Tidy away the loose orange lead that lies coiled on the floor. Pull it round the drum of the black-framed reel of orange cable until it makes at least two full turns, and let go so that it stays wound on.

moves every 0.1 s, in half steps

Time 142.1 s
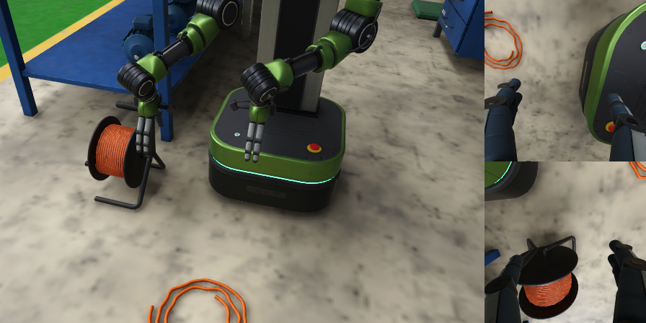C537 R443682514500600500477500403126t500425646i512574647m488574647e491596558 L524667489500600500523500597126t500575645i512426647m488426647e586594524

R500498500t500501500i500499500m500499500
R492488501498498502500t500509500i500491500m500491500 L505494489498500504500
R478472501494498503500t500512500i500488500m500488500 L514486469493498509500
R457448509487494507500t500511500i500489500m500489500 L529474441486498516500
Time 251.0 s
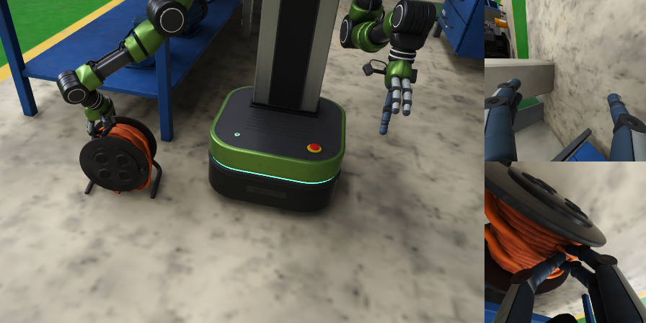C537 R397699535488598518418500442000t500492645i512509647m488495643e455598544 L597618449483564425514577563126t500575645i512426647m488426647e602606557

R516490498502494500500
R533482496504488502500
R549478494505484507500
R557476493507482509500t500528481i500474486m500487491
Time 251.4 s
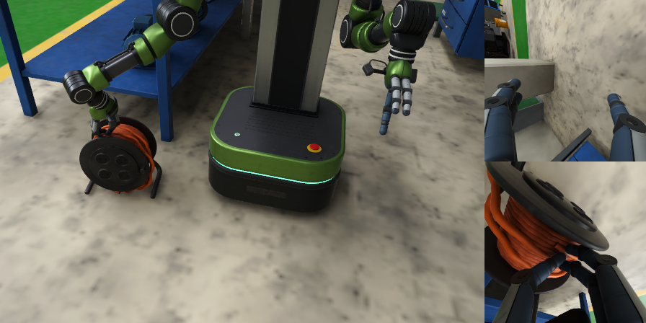C537 R401697534485597519422500438000t500492645i512509647m488495643e462601546 L597618449483564425514577563126t500575645i512426647m488426647e602606557

R563482493509482513500t500523486i500478489m500491494
R565488494510482515500t500518491i500483492m500495497
R567496494512484518500t500519490i500482492m500494497
R565504494512482518500t500522488i500479490m500490495
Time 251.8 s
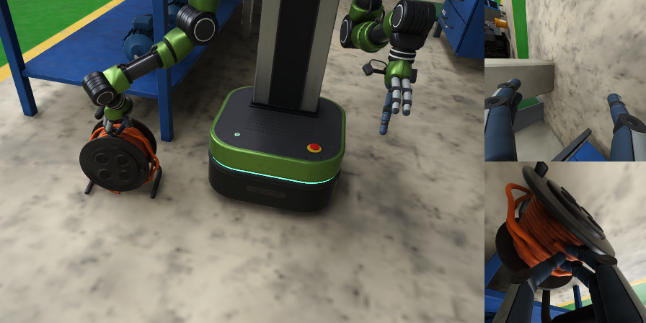C537 R410695534477595522427498432000t500492645i512509647m488497643e476605551 L597618449483564425514577563126t500575645i512426647m488426647e602606557

R565512492512482520500t500525485i500477488m500488493
R563520491514482520500t500528482i500475486m500486491
R561524493514482520500t500530480i500472485m500484490
R555524492512484518500
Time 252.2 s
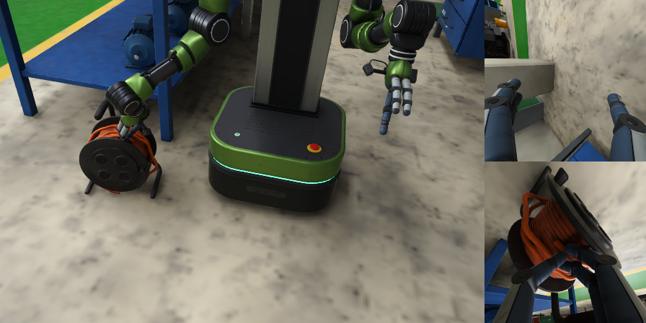C537 R420697533463589526435495424000t500494644i512508648m488496643e486607555 L597618449483564425514577563126t500575645i512426647m488426647e602606557

R541518495509488513500i500472484
Rm500485490
hold
hold
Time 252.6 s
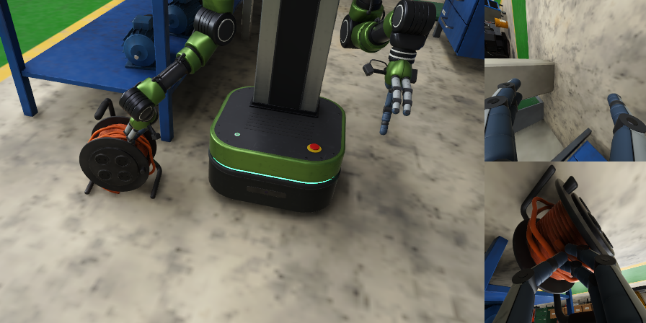C537 R424699533458587527438494422000t500495644i512508648m488496643e490608557 L597618449483564425514577563126t500575645i512426647m488426647e602606557

hold
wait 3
R502504498502498500500
R512514501505494505500
R524528505511488511500
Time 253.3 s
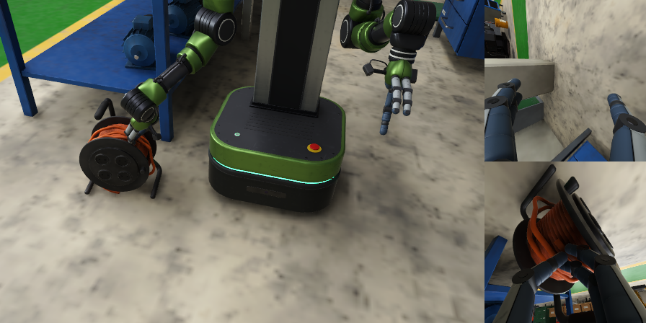C537 R425699533456586527439494421000t500495644i512508648m488496643e490608557 L597618449483564425514577563126t500575645i512426647m488426647e602606557

R534540504516486518500
R538550502518484522500
R536550498517486524500
R532548498517488524500
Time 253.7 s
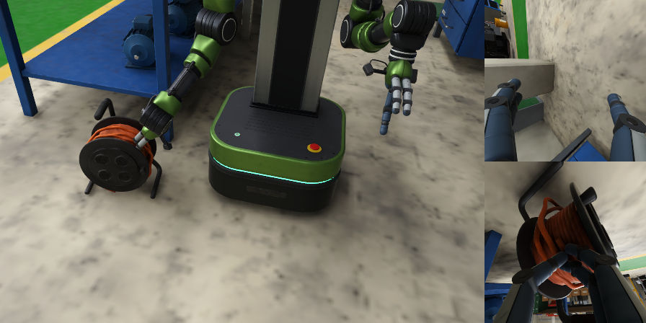C537 R430706534444577530446494416000t500495644i512508648m488496643e491608557 L597618449483564425514577563126t500575645i512426647m488426647e602606557

R525536497
hold
R504512496504498502500
R500506496
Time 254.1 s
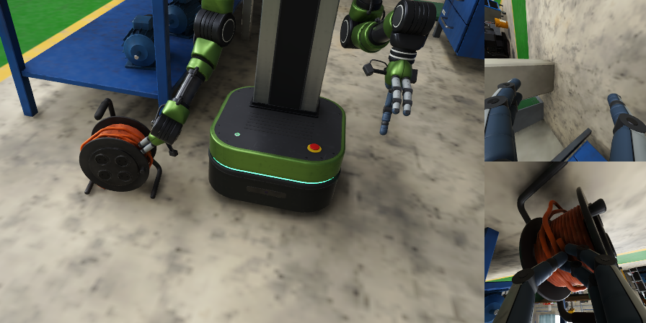C537 R432709534438572532449494414000t500495644i512508648m488495643e490608554 L597618449483564425514577563126t500575645i512426647m488426647e602606557

hold
hold
hold
R500500500500500500500
hold
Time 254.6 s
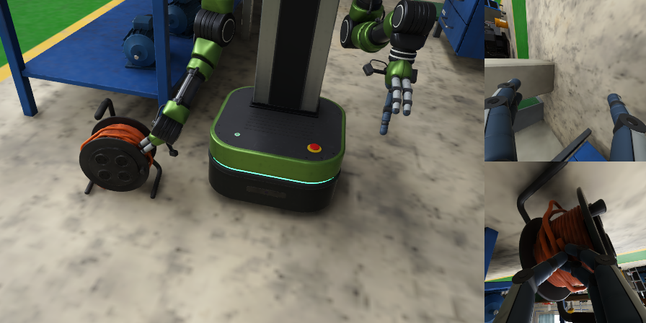C537 R432709534438572531450494414000t500495644i512508648m488495643e490608554 L597618449483564425514577563126t500575645i512426647m488426647e602606557

hold
hold
hold
R500498500500500500500
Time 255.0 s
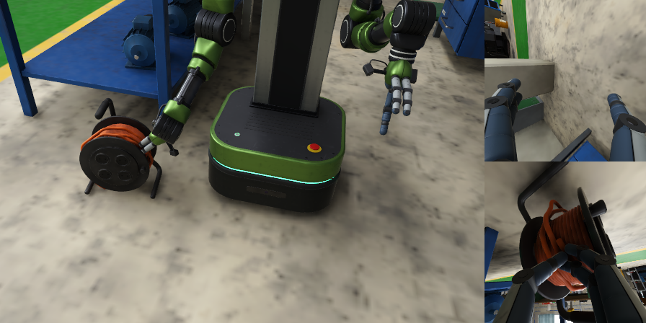C537 R432709534438572531450494414000t500495644i512508648m488495642e490608555 L597618449483564425514577563126t500575645i512426647m488426647e602606557

hold
hold
hold
R500498500500500500500
hold
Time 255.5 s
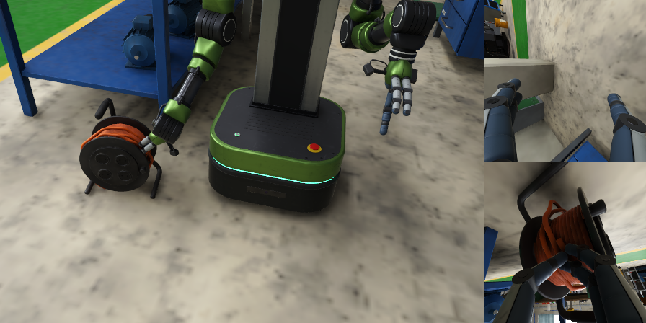C537 R432709534438572531450494414000t500495644i512508648m488495642e490608555 L597618449483564425514577563126t500575645i512426647m488426647e602606557

hold
hold
hold
Rt500525483i500475485m500487491
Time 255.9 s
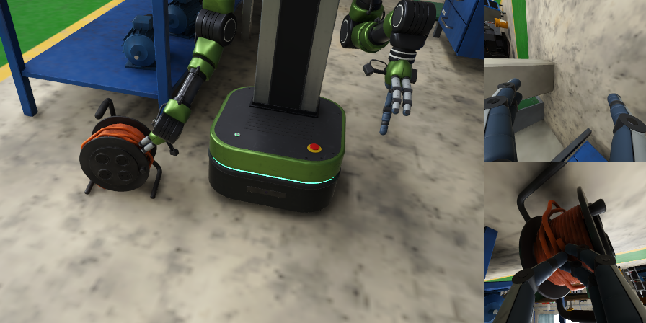C537 R432709534438572531450494414000t500495644i512508648m488496643e491608555 L597618449483564425514577563126t500575645i512426647m488426647e602606557

Rt500513492i500486492m500499498
Rt500496500i500501497m500513503
R500500500t500489502i500507499m500519504
Rt500487503m500520505
Rt500491502i500509500
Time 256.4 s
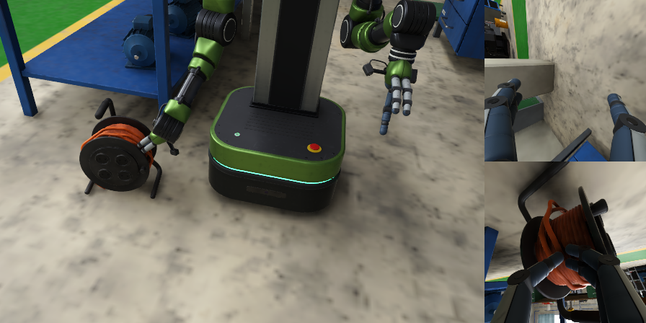C537 R433709535438572531450494414005t500487645i512510646m488508645e491608556 L597618449483564425514577563126t500575645i512426647m488426647e602606557

Ri500509501m500512503
R496500496i500509501m500511503
R499492492500500498500i500509502m500511503
R508478487499498492500i500509502m500511503
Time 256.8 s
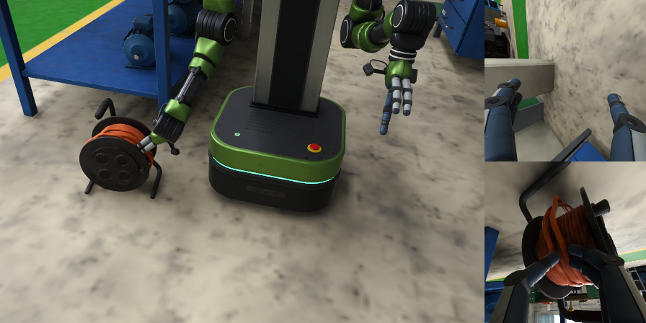C537 R433709535438572531450494414013t500483646i512514645m488513646e491608556 L597618449483564425514577563126t500575645i512426647m488426647e602606557

R516456488496494485500i500508502m500511503
R521430492493488477500
R520408500491484471500m500500499
R511394507488480466500i500499500m500494499
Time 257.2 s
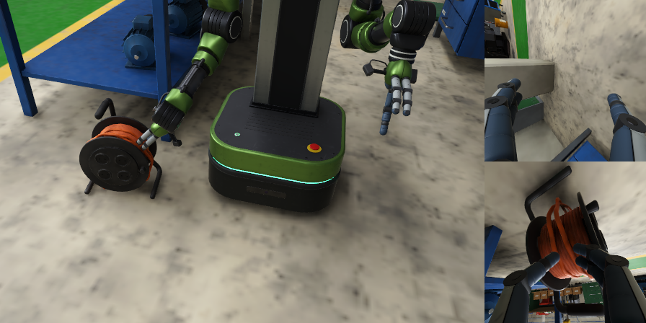C537 R436700533444579526454497411022t500483646i512521647m488523648e496608565 L597618449483564425514577563126t500575645i512426647m488426647e602606557

R501394510488480466500i500496500m500493499
R495406509490482469500i500495499m500495499
R493430509493486477500
R495458505496490485500
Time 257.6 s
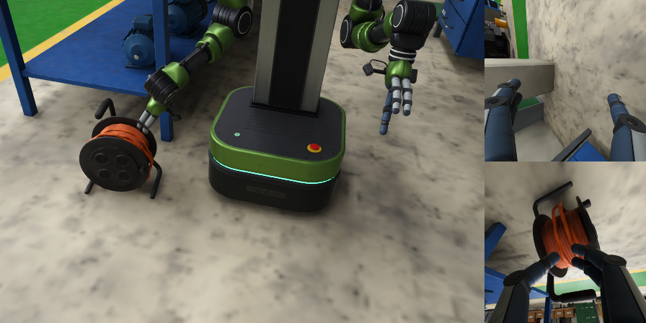C537 R436686534457589516463498407017t500483646i512517647m488516647e503607573 L597618449483564425514577563126t500575645i512426647m488426647e602606557

hold
R500492502i500499500
hold
hold
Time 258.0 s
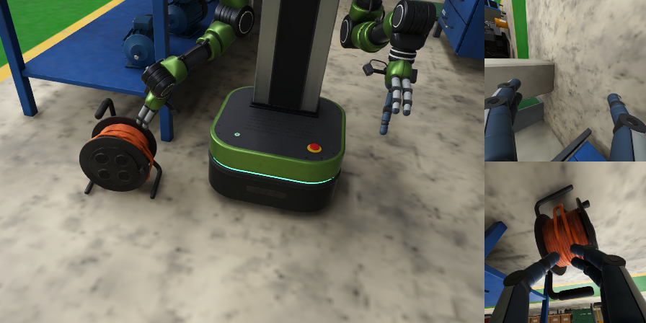C537 R436683535459590514465499406016t500483646i512516646m488516647e504607574 L597618449483564425514577563126t500575645i512426647m488426647e602606557

hold
R500496500 L500496500
R500486500e500486500 L500486500e500486500
R500468500e500470500 L500468500e500470500
R500450500e500454502 L500450502e500454498
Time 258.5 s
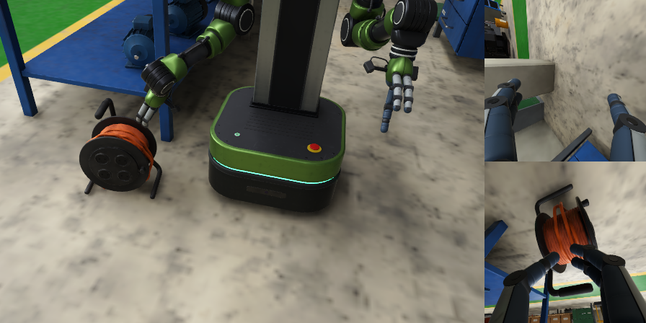C537 R435680534459590514465498406016t500483646i512516646m488516647e504605574 L597616449483564425514577563126t500575645i512426647m488426647e602604557

R500434500e502446502 L500434502e501448494
R500434502e502444502 L500434502e500444496
R500436502e502442502 L502436500e500444496
R500440502e500442500 L502440500e500442498
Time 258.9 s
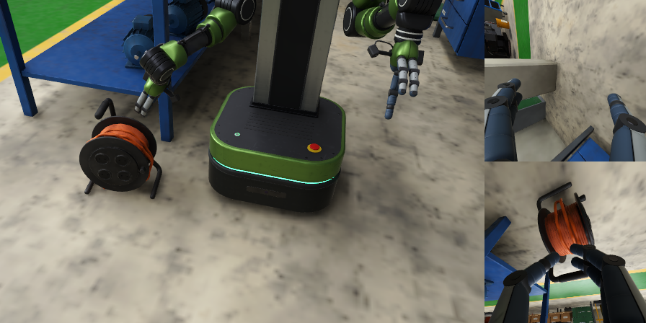C537 R435670535459590514465499406016t500483646i512516646m488516647e505597574 L597606449483564425514577563126t500575645i512426647m488426647e602596556

R500442500e500442500 L502440500e500442500
R500444500e500442500 L500442500e500442502
R500444500e500442500 L500444500e500442502
R500452500e498442498 L500452502e499440506
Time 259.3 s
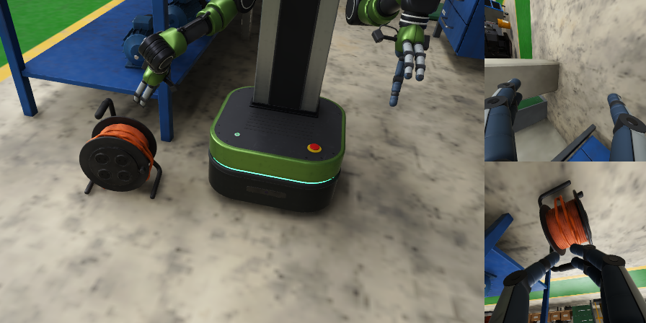C537 R435663535459590514465499406016t500483646i512516646m488516647e505588574 L597598449483564425514577563126t500575645i512426647m488426647e602587556

R500466500e498456498 L500468502e499454508
hold
hold
hold
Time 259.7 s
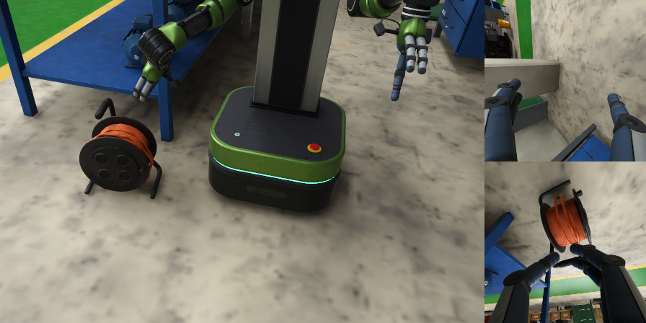C537 R435659534459590514465499406016t500483646i512516646m488516647e504582574 L597594449483564425514577563126t500575645i512426647m488426647e602581557

hold
R494504499494510499500t500494500i500506500m500506500
R484512498488520499500t500486500i500515500m500514500
R468520496480536498500t500479500i500521500m500521500
R456526495472550497500i500517500
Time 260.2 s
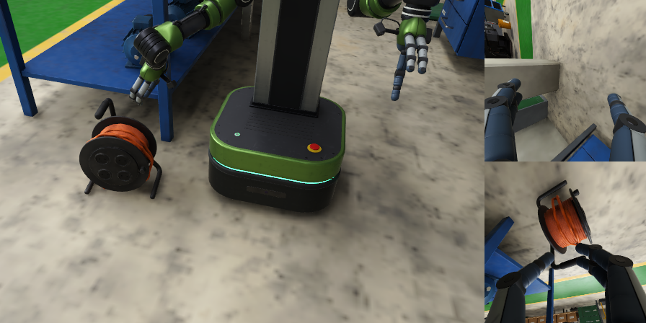C537 R433660534461591513457494410040t500471646i512528647m488527647e503583572 L597594449483564425514577563126t500575645i512426647m488426647e602581557

R444526497466562498500
R434526500464570498500
R423522505462576500500
R418518513462578500500
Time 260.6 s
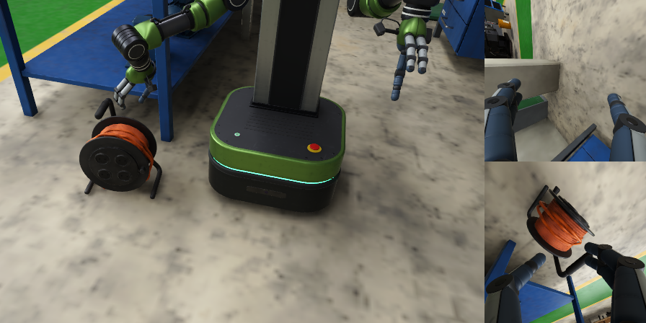C537 R424665534466594509429480433059t500461646i512537646m488537647e498583564 L597594449483564425514577563126t500575645i512426647m488426647e602581557

R413512520462578502500
R412508528464578502500
R414502532468574502500
R421498535470568500500
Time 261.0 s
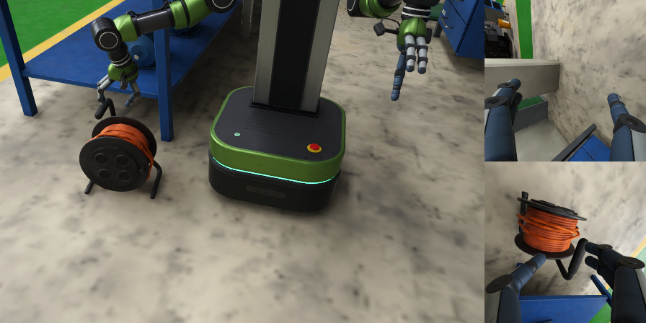C537 R411667537468595504408470473059t500461646i512537646m488537646e489583560 L597594449483564425514577563126t500575645i512426647m488426647e602581557

R436496533476554501500
R453496527482542502500
R472496519
R485496510
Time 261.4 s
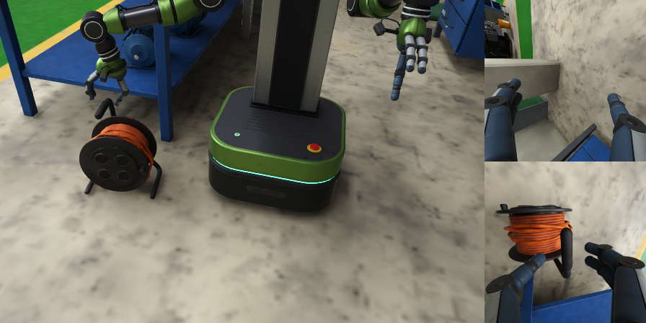C537 R402666541468595501405468500059t500461646i512537646m488537646e483583559 L597594449483564425514577563126t500575645i512426647m488426647e602581557

hold
R498498502500502500500
hold
hold
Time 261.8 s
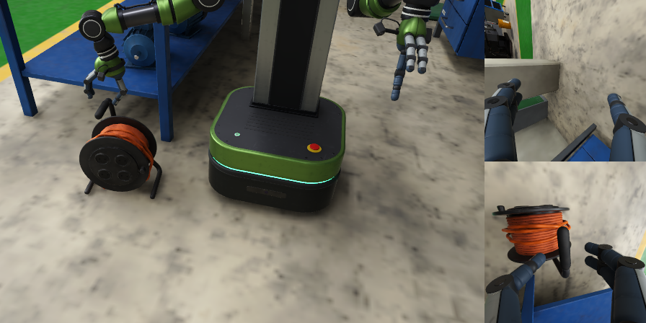C537 R401666542468595501405468503059t500461646i512537646m488537646e482583559 L597594449483564425514577563126t500575645i512426647m488426647e602581557

R496514500498502500500t500501500i500499500m500499500
R490532501498504500500t500504499i500497500m500497500
R484552502t500501500i500499500m500499500
R480562502500504498500
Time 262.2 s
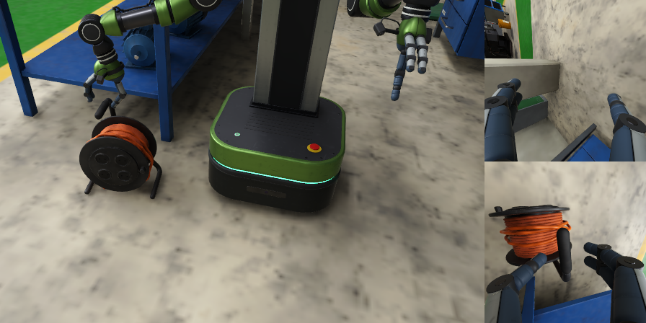C537 R400670542469595501405469504055t500463645i512536646m488536647e480582559 L597594449483564425514577563126t500575645i512426647m488426647e602581557

R480568502
R478566501500502500500
R482560502
R484548502
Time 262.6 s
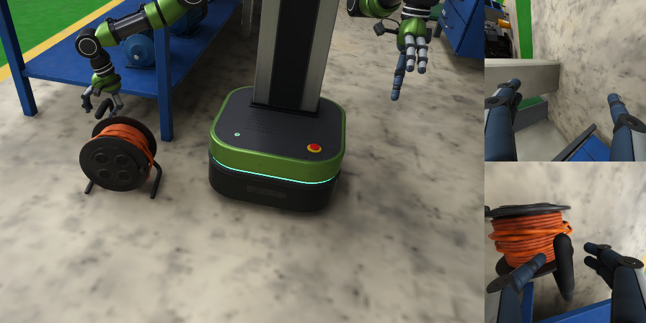C537 R396681542469595502405469505057t500462646i512536646m488536647e470580557 L597594449483564425514577563126t500575645i512426647m488426647e602581557

R490532503
hold
hold
Rt500504500i500496500m500496500
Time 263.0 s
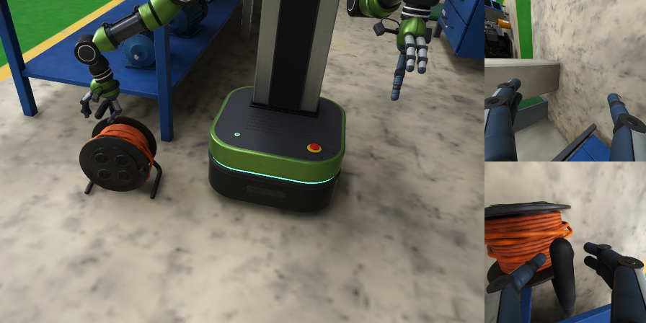C537 R395685542469595502405469505057t500462646i512536646m488536647e466579556 L597594449483564425514577563126t500575645i512426647m488426647e602581557

Rt500505500i500495500m500495500
Rt500505500m500495500
Rt500505500i500495500m500495500
Rt500505500i500495500m500495500
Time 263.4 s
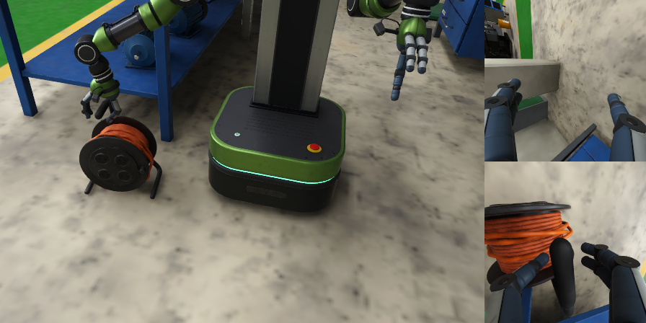C537 R395685542469595502405469505047t500467646i512531647m488531647e466579556 L597594449483564425514577563126t500575645i512426647m488426647e602581557

Rt500505500i500495500m500495500
Rt500505500i500495500m500495500
Rt500506500i500495500m500495500
Rt500506500i500495500m500495500
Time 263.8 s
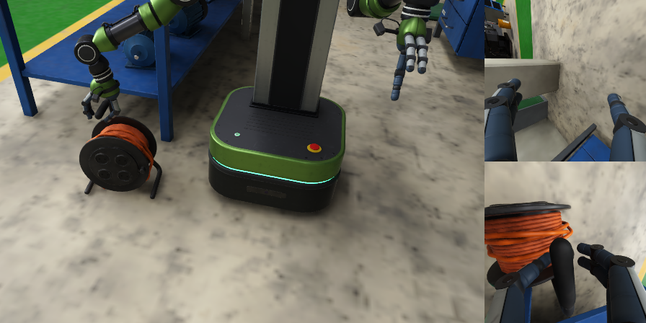C537 R395685542469595502405469505035t500474646i512525647m488525647e466579556 L597594449483564425514577563126t500575645i512426647m488426647e602581557

Rt500506500i500495500m500495500
Rt500506500i500495500m500495500
Rt500506500i500495500m500495500
Rt500506500i500495500m500495500
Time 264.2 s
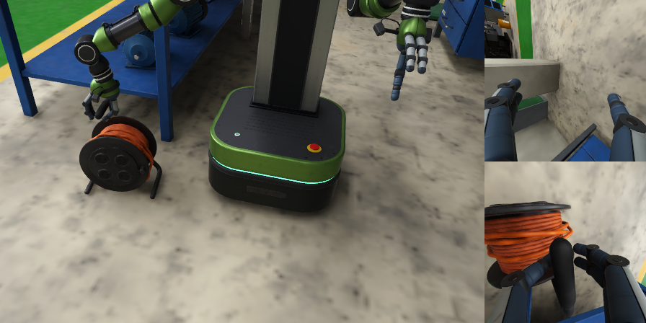C537 R395685542469595502405469505022t500481646i512520647m488520647e466579556 L597594449483564425514577563126t500575645i512426647m488426647e602581557

Rt500506500i500495500m500495500
Rt500506500i500495500m500495500
Rt500506500i500495500m500495500
Rt500506500i500495500m500495500
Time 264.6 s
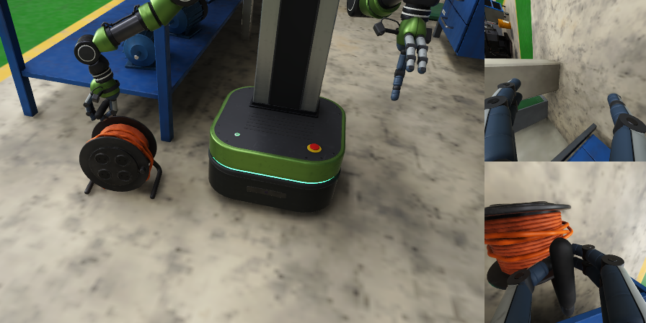C537 R395685542469595502405469505010t500487646i512515647m488515647e466579556 L597594449483564425514577563126t500575645i512426647m488426647e602581557

Rt500506500i500495500m500495500
Rt500505500i500495500m500495500
R500498500t500500499i500495500m500495500
Rt500499499i500495500m500495500
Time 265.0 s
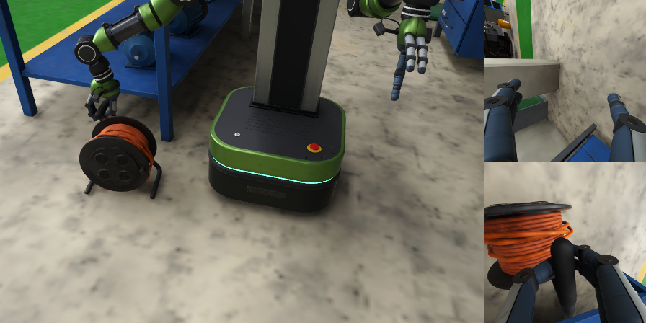C537 R395685542469595502405469505000t500492646i512508647m488508647e466579556 L597594449483564425514577563126t500575645i512426647m488426647e602581557

Rt500505498i500498499m500498499
Rt500516493i500492495m500492495
Rt500526486i500484491m500484491
Rt500531479i500479488m500479488
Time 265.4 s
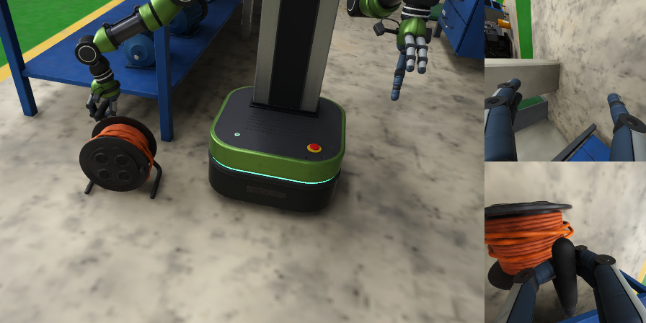C537 R396686542469595502405469505000t500496644i512503644m488503644e466579556 L597594449483564425514577563126t500575645i512426647m488426647e602581557

R496494500t500523485i500485492m500485492
Rt500517490i500491495m500491495
R496490500t500519488i500489494m500489494
R504476498498500498500t500526482i500483490m500483490
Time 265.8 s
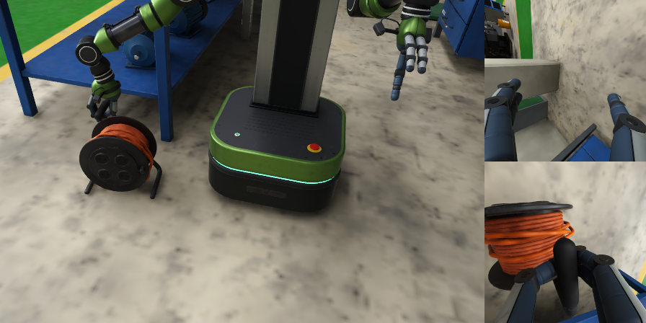C537 R396686542469595502405469505000t500498643i512502644m488502644e467579556 L597594449483564425515577563126t500575645i512426647m488426647e602581557

R514462498499500494500
R535454496499500490500
R551448496498500486500
R565446496498500484500t500527481
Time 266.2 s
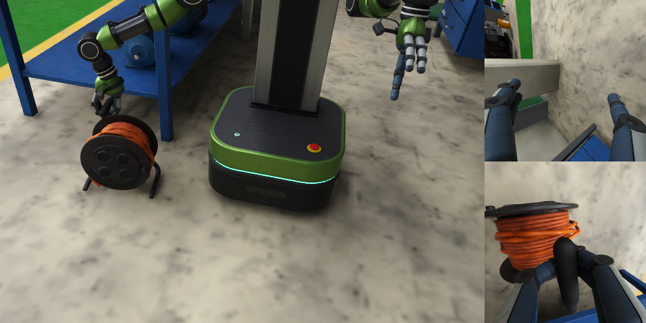C537 R401682542474597501404474506000t500497644i512501643m488501643e472581557 L596594449483564425515577563126t500575645i512426647m488426647e601581557

R573428496498502482500
R575428495498502480500
R569428496498500482500
R553422496500500486500
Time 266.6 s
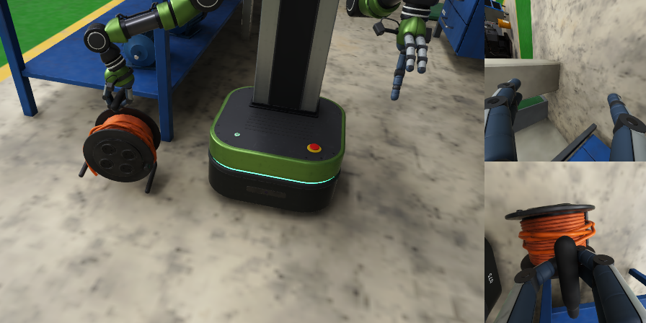C537 R413674541483599501402483506000t500497644i512502644m488501643e482583559 L597594449483564425515577563126t500575645i512426647m488426647e601581557

R532414498499504490500m500483490
R515420494499518494500
R505438491499532494500
R499460488498544496500
